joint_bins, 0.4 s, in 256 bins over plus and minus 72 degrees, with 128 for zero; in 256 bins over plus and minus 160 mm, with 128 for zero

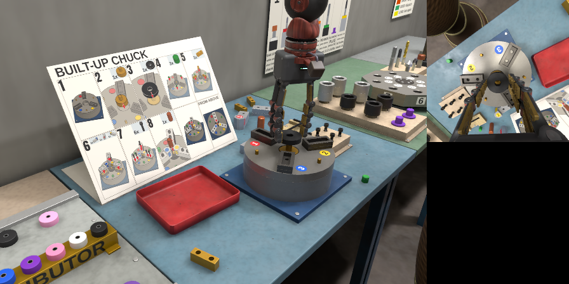R joints -28 9 31 105 0 34 45, 456 230 138, 0 0 -100, 30 95 0, 55. Torso joints 204. Camera -93 780 507, 75 -47 -47, -53 -85 1

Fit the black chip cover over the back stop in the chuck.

127 128 129 128 126 125 131 94 128
